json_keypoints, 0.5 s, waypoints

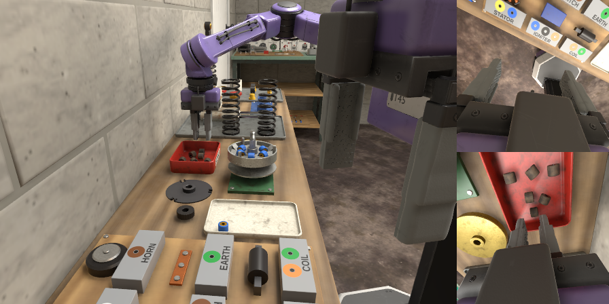R 516 -298 63, 0 0 -100, 96 -28 0, 22. L 451 329 241, 0 1 -100, 0 -100 -1, 94. Base. Camera 592 517 352, -16 -91 -38, -98 18 -1
{"right": {"points": [515.0, -298.7, 183.1, 495.5, -292.2, 63.1, 535.8, -304.0, 63.2]}, "left": {"points": [451.3, 328.1, 360.8, 451.2, 271.7, 240.5, 451.4, 385.7, 241.1]}, "base": [0.0, 0.0, 0.000]}

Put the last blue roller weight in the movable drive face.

{"right": {"points": [505.8, -188.0, 210.2, 493.2, -164.5, 90.9, 536.8, -181.9, 92.1]}, "left": {"points": [451.1, 328.5, 360.7, 451.0, 272.1, 240.5, 451.3, 386.1, 241.0]}}
